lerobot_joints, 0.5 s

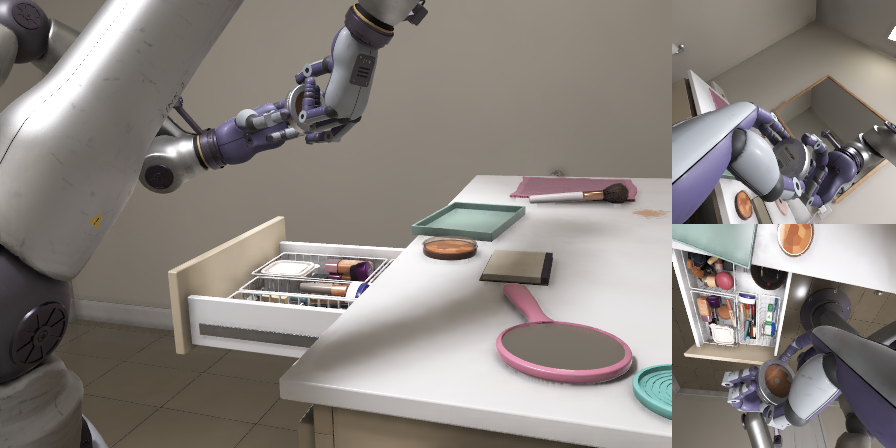R joints -16 37 61 20 81 115, 555 -36 377, 8 96 -25, -22 -23 -95, 41, tips 17 8 137, 26 95 139, 6 36 98, -11 31 88. L joints 1 45 98 116 70 -68, 562 -20 375, -7 -97 21, -98 3 -17, 62, tips 17 -11 137, 26 -90 138, 6 -90 138, -11 -28 71. Camera -147 -676 427, 74 63 -23, 64 -77 -4
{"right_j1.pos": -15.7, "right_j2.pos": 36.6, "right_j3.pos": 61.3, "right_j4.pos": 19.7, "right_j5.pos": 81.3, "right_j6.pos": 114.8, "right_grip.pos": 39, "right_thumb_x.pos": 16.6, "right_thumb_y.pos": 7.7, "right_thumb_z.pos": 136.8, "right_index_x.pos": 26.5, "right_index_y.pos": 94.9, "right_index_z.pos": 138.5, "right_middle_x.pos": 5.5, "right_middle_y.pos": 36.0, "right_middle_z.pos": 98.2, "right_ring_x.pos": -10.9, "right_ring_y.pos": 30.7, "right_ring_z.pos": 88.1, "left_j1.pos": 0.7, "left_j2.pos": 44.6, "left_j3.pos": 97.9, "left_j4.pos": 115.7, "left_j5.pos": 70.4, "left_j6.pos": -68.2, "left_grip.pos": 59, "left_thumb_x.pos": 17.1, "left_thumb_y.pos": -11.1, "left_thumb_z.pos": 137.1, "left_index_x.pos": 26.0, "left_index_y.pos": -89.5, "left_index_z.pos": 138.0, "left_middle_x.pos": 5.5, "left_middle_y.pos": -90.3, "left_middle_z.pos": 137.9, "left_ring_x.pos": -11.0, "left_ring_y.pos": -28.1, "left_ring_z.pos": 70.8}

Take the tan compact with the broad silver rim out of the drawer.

{"right_j1.pos": -15.6, "right_j2.pos": 36.6, "right_j3.pos": 61.4, "right_j4.pos": 19.8, "right_j5.pos": 81.2, "right_j6.pos": 114.8, "right_grip.pos": 19, "right_thumb_x.pos": 19.0, "right_thumb_y.pos": 46.7, "right_thumb_z.pos": 129.7, "right_index_x.pos": 23.1, "right_index_y.pos": 54.9, "right_index_z.pos": 129.2, "right_middle_x.pos": 5.5, "right_middle_y.pos": 34.5, "right_middle_z.pos": 93.7, "right_ring_x.pos": -10.9, "right_ring_y.pos": 29.1, "right_ring_z.pos": 82.4, "left_j1.pos": 0.7, "left_j2.pos": 44.6, "left_j3.pos": 97.8, "left_j4.pos": 115.7, "left_j5.pos": 70.4, "left_j6.pos": -68.2, "left_grip.pos": 45, "left_thumb_x.pos": 19.7, "left_thumb_y.pos": -52.8, "left_thumb_z.pos": 127.9, "left_index_x.pos": 24.0, "left_index_y.pos": -67.9, "left_index_z.pos": 134.8, "left_middle_x.pos": 5.5, "left_middle_y.pos": -68.8, "left_middle_z.pos": 132.7, "left_ring_x.pos": -11.0, "left_ring_y.pos": -28.2, "left_ring_z.pos": 70.5}
